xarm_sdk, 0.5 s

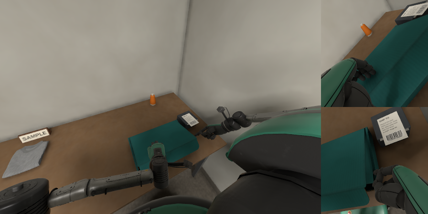R 274 -397 144, -16 80 -57, 75 -28 -60, 0, tips 28 81 91, 28 109 123, 5 40 64, -10 38 59, -22 38 55. L 301 -142 132, 14 -4 -99, -94 31 -14, 76, tips 15 -1 124, 21 -92 125, 4 -92 125, -13 -93 122, -28 -94 107. Base. Head -26 41. Camera 78 -37 688, 67 -33 -66, -43 -90 0
right.set_servo_cartesian([274.4, -396.5, 144.2, -133.7, -33.8, 39.1])
right.set_gripper_position(0)
right.move_thumb(28.2, 81.2, 91.0)
right.move_index(27.6, 109.0, 123.0)
right.move_middle(5.5, 40.0, 64.3)
right.move_ring(-10.0, 37.8, 58.6)
right.move_little(-22.2, 37.7, 54.7)
left.set_servo_cartesian([300.9, -141.6, 132.2, -171.9, 0.4, -108.2])
left.set_gripper_position(674)
left.move_thumb(14.8, -1.1, 124.3)
left.move_index(20.7, -92.0, 125.1)
left.move_middle(3.9, -92.3, 125.1)
left.move_ring(-12.5, -92.6, 121.7)
left.move_little(-27.7, -94.4, 107.3)
base.move(0.0, 0.0, 0.0)
head.move(-25.7, 41.2)

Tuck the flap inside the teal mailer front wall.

right.set_servo_cartesian([311.1, -397.0, 201.2, -142.3, -28.2, 52.5])
right.move_thumb(28.6, 83.9, 87.2)
right.move_index(28.8, 110.2, 122.1)
right.move_middle(5.7, 40.1, 65.1)
right.move_ring(-10.1, 37.9, 59.1)
right.move_little(-22.0, 37.8, 54.6)
left.set_servo_cartesian([301.3, -141.5, 131.5, -172.1, 0.4, -108.2])
left.move_thumb(14.8, -1.5, 124.3)
left.move_index(21.7, -93.0, 126.1)
left.move_middle(3.9, -92.2, 125.1)
left.move_ring(-12.5, -92.4, 121.7)
left.move_little(-27.8, -94.0, 107.5)
base.move(0.0, -0.1, 0.0)
